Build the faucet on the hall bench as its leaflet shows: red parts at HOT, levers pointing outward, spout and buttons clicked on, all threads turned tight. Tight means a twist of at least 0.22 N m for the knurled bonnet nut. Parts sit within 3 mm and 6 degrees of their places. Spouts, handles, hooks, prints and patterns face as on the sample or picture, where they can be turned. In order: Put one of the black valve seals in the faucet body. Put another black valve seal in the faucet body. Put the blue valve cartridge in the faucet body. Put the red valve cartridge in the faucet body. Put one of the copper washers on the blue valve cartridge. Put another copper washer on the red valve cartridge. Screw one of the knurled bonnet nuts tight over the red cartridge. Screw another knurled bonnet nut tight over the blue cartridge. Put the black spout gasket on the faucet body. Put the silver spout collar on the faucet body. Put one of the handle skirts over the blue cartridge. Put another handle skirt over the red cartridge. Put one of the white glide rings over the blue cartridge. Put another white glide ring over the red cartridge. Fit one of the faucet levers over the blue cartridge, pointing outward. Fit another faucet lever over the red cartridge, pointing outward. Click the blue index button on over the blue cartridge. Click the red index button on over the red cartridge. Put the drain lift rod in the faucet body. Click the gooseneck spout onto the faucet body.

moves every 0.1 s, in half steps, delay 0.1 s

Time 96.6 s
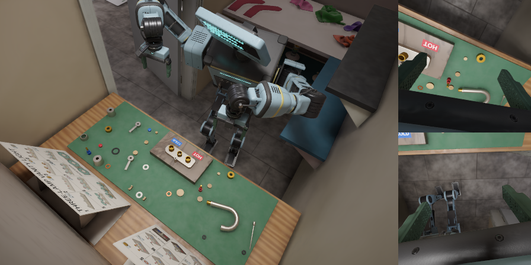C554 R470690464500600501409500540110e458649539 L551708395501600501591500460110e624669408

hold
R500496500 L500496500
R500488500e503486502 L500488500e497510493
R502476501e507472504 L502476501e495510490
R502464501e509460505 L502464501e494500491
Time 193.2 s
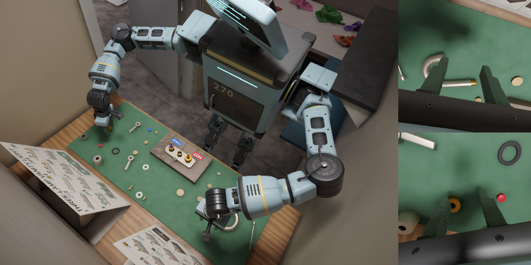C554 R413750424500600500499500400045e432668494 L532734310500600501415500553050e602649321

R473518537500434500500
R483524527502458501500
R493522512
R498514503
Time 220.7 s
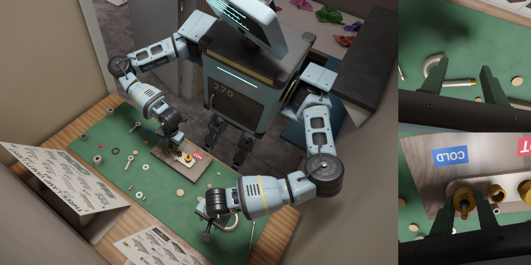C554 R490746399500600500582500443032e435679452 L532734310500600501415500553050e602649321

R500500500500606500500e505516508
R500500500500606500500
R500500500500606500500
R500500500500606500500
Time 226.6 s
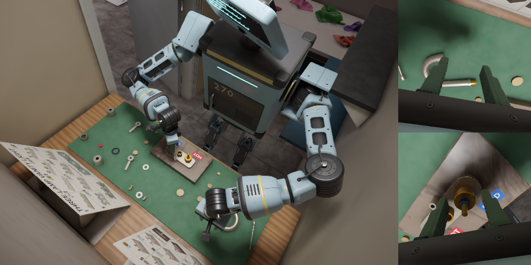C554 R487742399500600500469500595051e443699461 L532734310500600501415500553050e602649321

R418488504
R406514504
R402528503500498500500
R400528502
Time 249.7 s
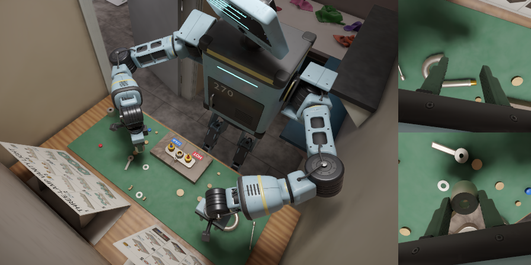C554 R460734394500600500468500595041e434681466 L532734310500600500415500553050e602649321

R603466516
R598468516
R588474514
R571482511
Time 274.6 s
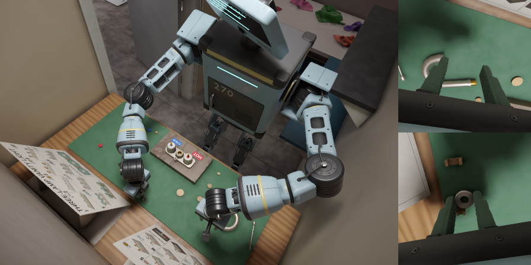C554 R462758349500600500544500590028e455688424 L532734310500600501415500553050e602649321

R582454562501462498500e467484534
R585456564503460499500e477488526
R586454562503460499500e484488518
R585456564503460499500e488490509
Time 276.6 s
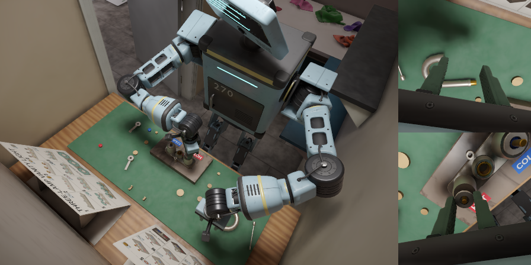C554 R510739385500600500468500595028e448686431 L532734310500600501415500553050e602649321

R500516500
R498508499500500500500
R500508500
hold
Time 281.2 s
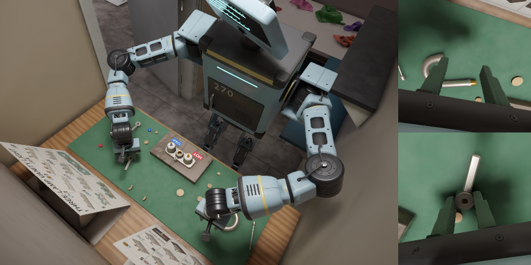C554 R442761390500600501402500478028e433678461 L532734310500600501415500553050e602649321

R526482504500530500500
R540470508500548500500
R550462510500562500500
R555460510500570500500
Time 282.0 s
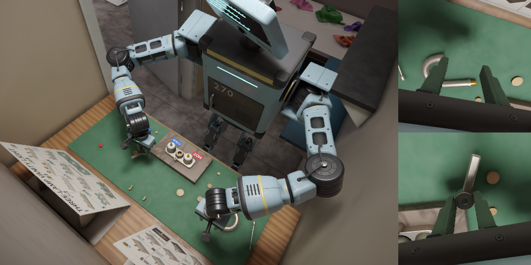C554 R461748394500600500415499553028e432676464 L532734310500600501415500553050e602649321

R555460510499570497500
R555460510498570499500
R556460511500570500500
R556460511501570498500e503496480
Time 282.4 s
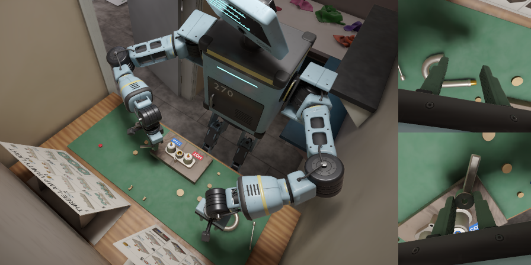C554 R472739396500600500452500588028e432676463 L532734310500600501415500553050e602649321

R555460510501570498500e503494476
R553462509500568500500
R550468510500562500500
R535488508500540500500
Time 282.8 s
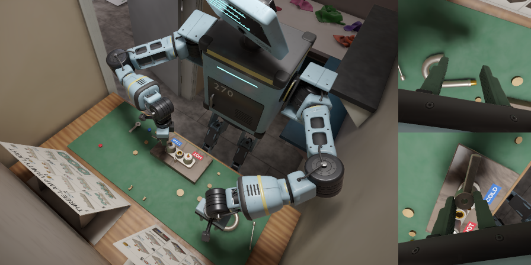C554 R485730399500600500506500600028e434676456 L532734310500600501415500553050e602649321

R518508504500518500500
R506512501
R502504501
hold
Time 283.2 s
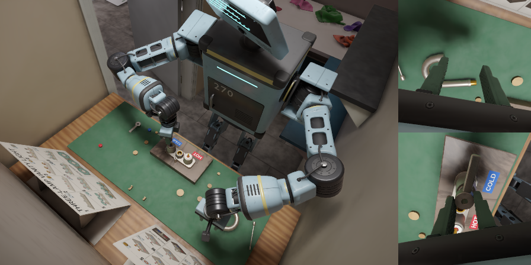C554 R488731400500600500514500599028e434678455 L532734310500600500415500553050e602649321

hold
R508502498500502500500
R515506498500504500500
R513510498
R506512499
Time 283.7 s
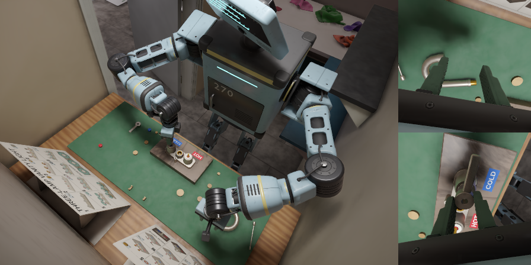C554 R490732399500600500516500599028e435679454 L532734310500600501415500553050e602649321

R500510500
R500508500
hold
hold
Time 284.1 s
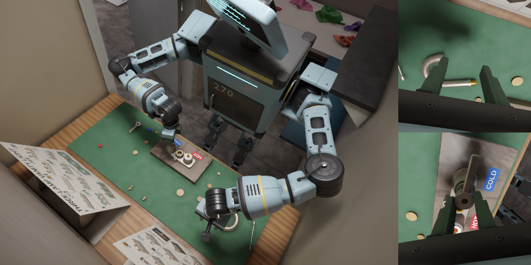C554 R490734399500600500516500599028e435680454 L532734310500600500415500553050e602649321

R500506500
R500512500
R500516500
R500518500
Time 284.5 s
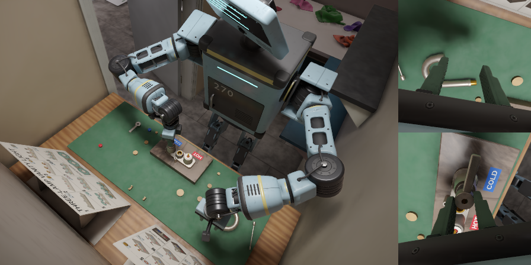C554 R490734399500600500516500599028e435680454 L532734310500600500415500553050e602649321

hold
hold
hold
R499520502
R499528502
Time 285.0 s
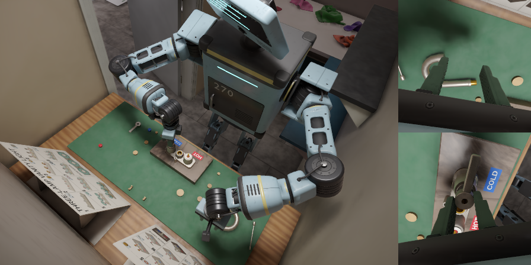C554 R490735399500600500516500599028e436681454 L532734310500600501415500553050e602649321

R499532502
R500534500
R500532500
R499530502
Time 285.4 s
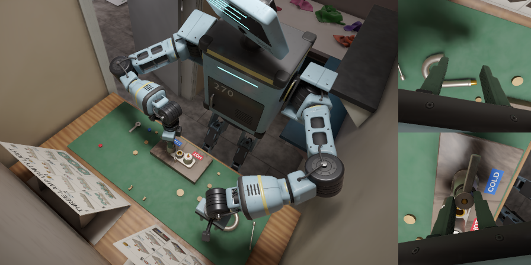C554 R490739399500600500516500599028e436683454 L532734310500600501415500553050e602649321

R499526502
hold
hold
hold
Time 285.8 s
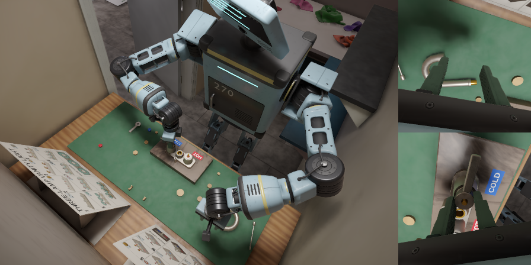C554 R490739399500600499516501599028e436683454 L533734310500600501415500553050e602649321

R500512500
R500502500e499494497
R500500500
R500500500500500500510
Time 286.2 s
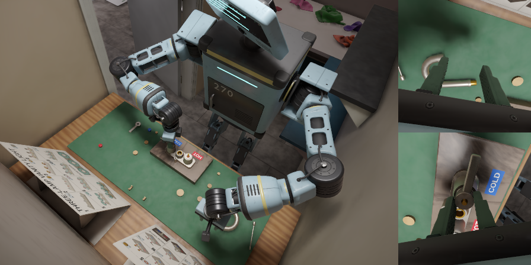C554 R490739399500600499516500599028e436682454 L532734310500600501415500553050e602649321

R500500500500500500509
hold
hold
R500498500
R499486502
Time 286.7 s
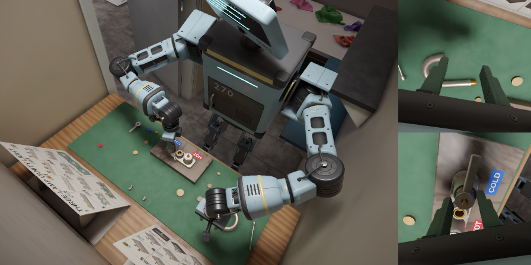C554 R490739399500600499516501599037e436682454 L532734310500600500415500553050e602649321

R494472506500498500504
R477464521500488500500
R456464541500476500500
R437484557500464500500
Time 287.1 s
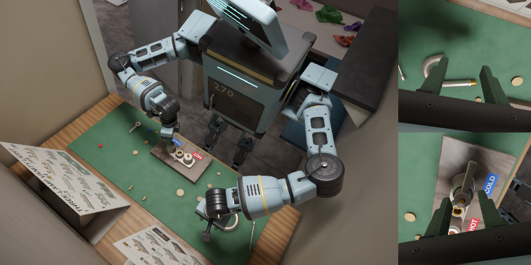C554 R487733402500600499510501600041e434679457 L532734310500600501415500553050e602649321

R429508567503454499500
R424522571503450499500
R424522571500448500500
R424522571500448500500
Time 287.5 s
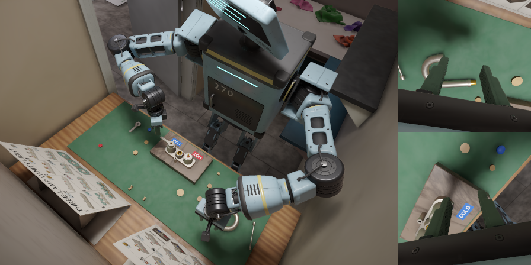C554 R469734418501600499472501596041e431671485 L532734310500600501415500553050e602649321

R424522571502448501500
R422522570502448501500
R425526569502448501500
R431542563500452500500
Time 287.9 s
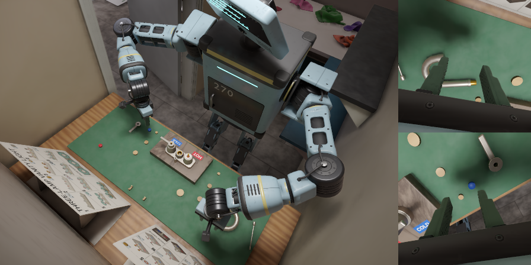C554 R453739433500600500438500579041e435665505 L532734310500600500415500553050e602649321

R442558553500460500500
R459564536502476501500
R479562520
R491548506
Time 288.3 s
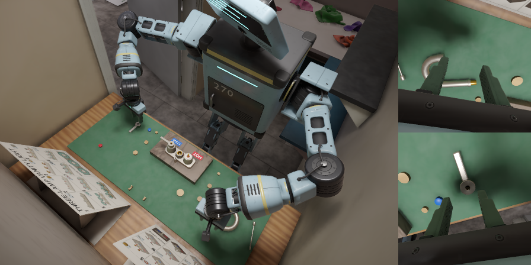C554 R444750441501600501424500565041e437663511 L532734310500600500415500553050e602649321

R498532503
R500514500
hold
R500500500
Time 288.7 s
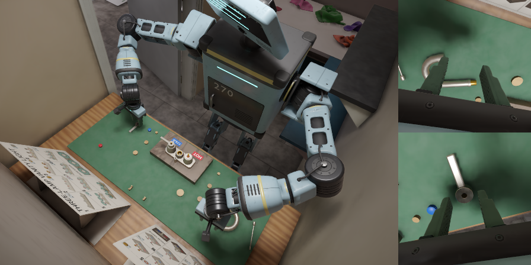C554 R443756441500600501424500566041e437666509 L532734310500600500415500553050e602649321

hold
R500502500
R501512498
R501520498497500501500
R500522500
R499518502500500500500
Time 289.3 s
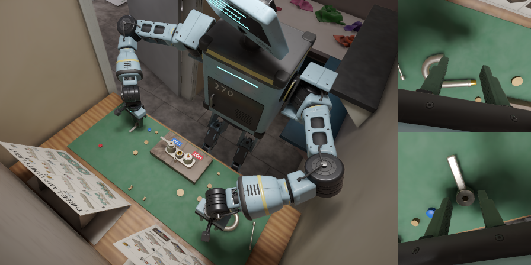C554 R443759441500600500424500566041e437667509 L532734310500600501415500553050e602649321

R500510500
hold
R500500500
R500500500500500500460
hold
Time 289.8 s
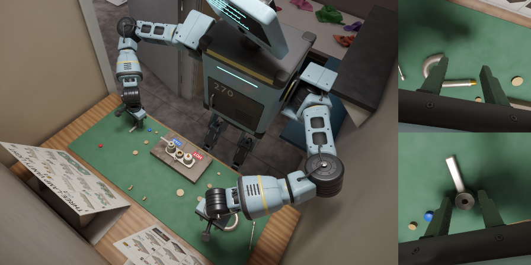C554 R443761441500600500424500566041e436668508 L532734310500600500415500553050e602649321

hold
hold
hold
hold
R500484500
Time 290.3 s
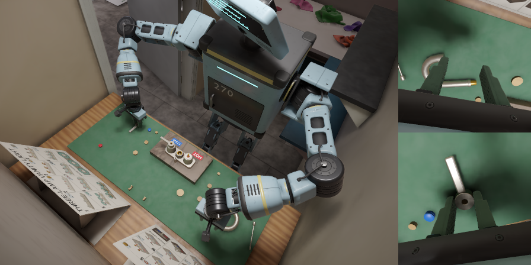C554 R443761441500600500425500566028e436668508 L532734310500600500415500553050e602649321

R504464498
R510434492
R519414484500498500500
R538410469500484500500
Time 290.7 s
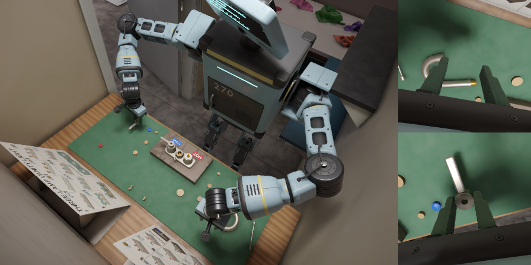C554 R445748439500600500424500565028e437664510 L532734310500600500415500553050e602649321

R553418455500470500500e487496468
R568438443500454500500e477506441
R576456434500444500500e473516418
R583470429501440498500
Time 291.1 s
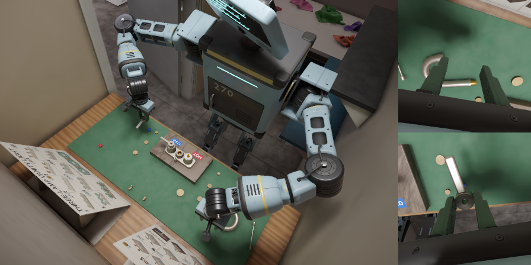C554 R457735430500600500410500543028e434664504 L532734310500600501415500553050e602649321

R585478426500438500500
R585482426500438500500
R586482428500440500500
R586480428500440500500e507512370
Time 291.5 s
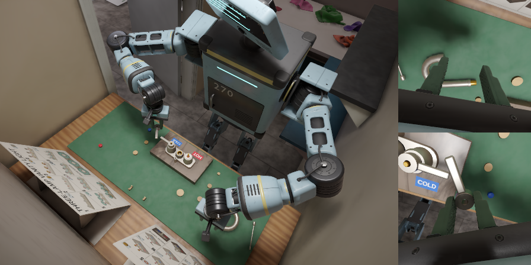C554 R477730413500600500400500494028e430671473 L532734310500600500415500553050e602649321

R585480426500440500500e517504369
R585482426500440500500e527502371
R586482428498440499500e536500377
R586482428498440499500e543496383
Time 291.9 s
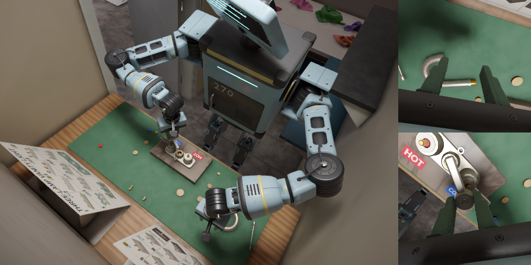C554 R494726399500600500410500455028e434671452 L532734310500600501415500553050e602649321

R582486431500442500500
R567506440500454500500
R549530458500470500500
R527536479498486499500
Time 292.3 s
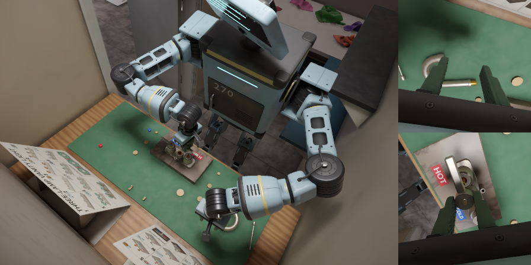C554 R511727385500600501435500424028e446672427 L532734310500600501415500553050e602649321

R510528492
R501516498
hold
hold
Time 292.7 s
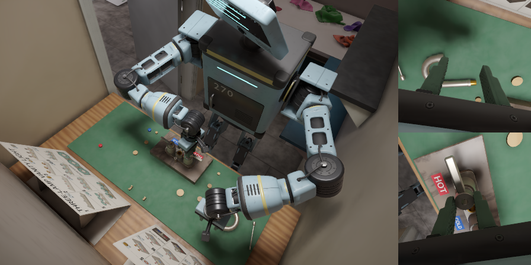C554 R512731383500600500436500423028e447675426 L532734310500600500415500553050e602649321

hold
R493502507
R488506512
R490510508
R496512502
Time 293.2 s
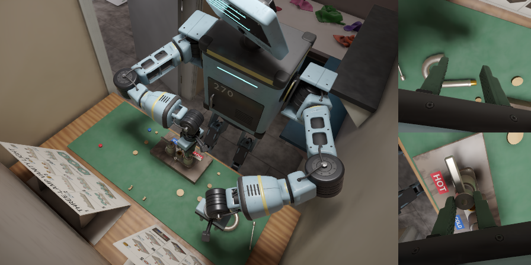C554 R511732385500600500436500423028e446675428 L532734310500600501415500553050e602649321

R498510499
R498508499
hold
hold
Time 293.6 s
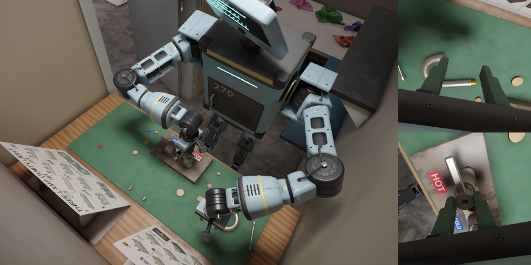C554 R510734385500600500436500423028e446676428 L532734310500600500415500553050e602649321

hold
R500508500
R500512500
R500514500
R500516500
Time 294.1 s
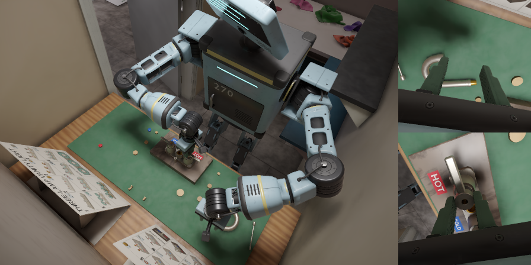C554 R510735385500600500436500423028e446677429 L532734310500600500415500553050e602649321

hold
R500512500
hold
hold
R500516500
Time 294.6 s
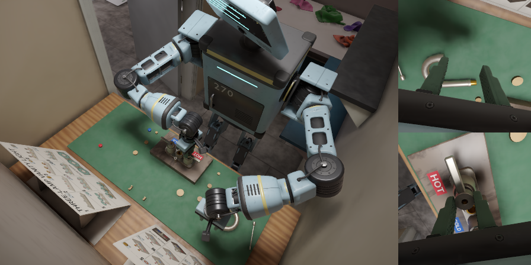C554 R510735385500600500436500423028e446677429 L532734310500600501415500553050e602649321

R500522500
R500526500
R500526500
R500526500
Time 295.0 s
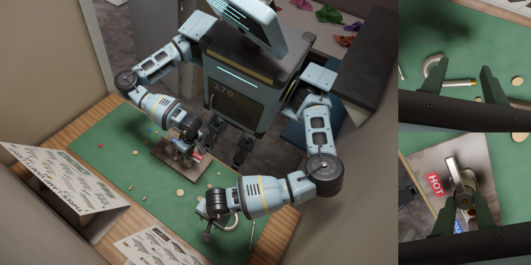C554 R510738385500600500436500423028e447679429 L532734310500600501415500553050e602649321

R500524500
R500522500
hold
hold
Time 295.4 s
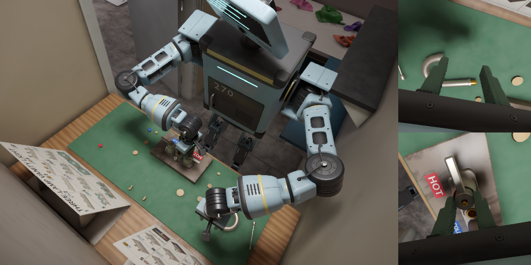C554 R510739385500600500436500423028e447679429 L532734310500600501415500553050e602649321

hold
R500510500
R500502500
R500500500
R500500500500500500510
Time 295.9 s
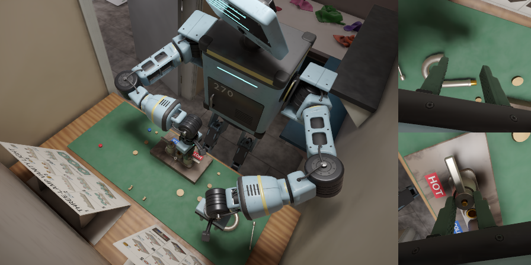C554 R510739385500600500436500423028e446679429 L532734310500600501415500553050e602649321

R500500500500500500509
hold
hold
R500498500
R500486500
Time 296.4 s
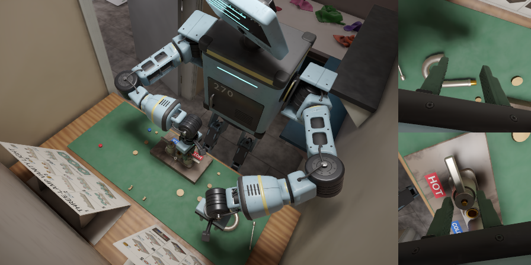C554 R510739385500600500436500423037e447679429 L532734310500600500415500553050e602649321

R495472504500500500493
R477460521
R458456542e461466549
R439474561e451472576
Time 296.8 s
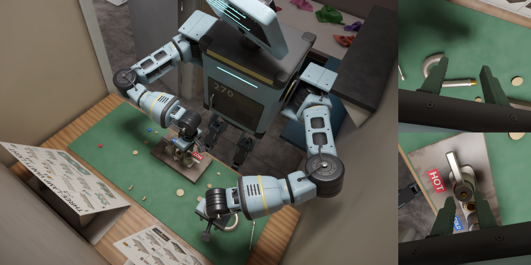C554 R507732388500600499436500423030e442674434 L532734310500600501415500553050e602649321

R428494571e450484596
R423508575503502499500e455492611
R423508575e464488616
R424508573e472484621
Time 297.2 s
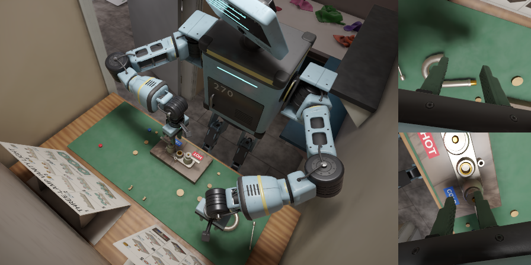C554 R491730403500600500435500424030e432671457 L532734310500600500415500553050e602648321

R423512575e480484624
R423510575500502500500e491480626
R424514573e502480623
R428526571e513482613
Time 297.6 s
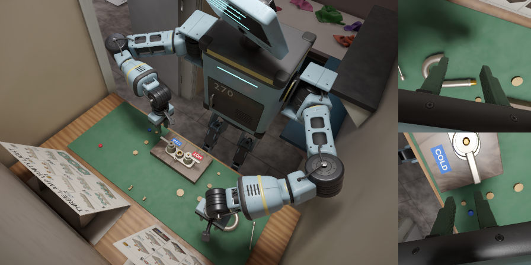C554 R475733419501600500435500424030e430667484 L532734310500600501415500553050e602649321

R433544567
R445564555
R456576541
R473580525
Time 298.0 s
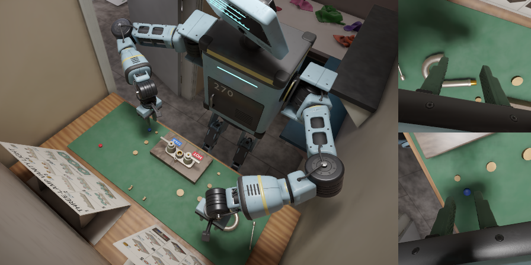C554 R463741431501600500435500424030e433665499 L532734310500600500415500553050e602649321

R485570512
R495550504
R499532502
R500516500
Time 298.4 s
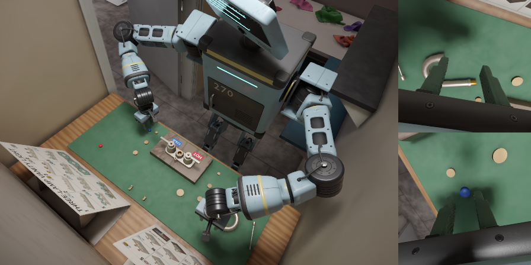C554 R459756434501600500435500424030e434669500 L532734310500600500415500553050e602649321

hold
hold
R500510500502502501500
R500520500
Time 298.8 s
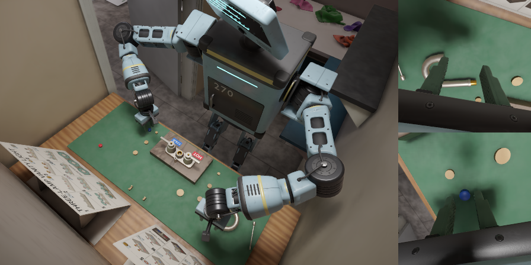C554 R459758434501600500435500424030e434670500 L532734310500600500415500553050e602649321

R500524500
R500518500
R500510500
hold
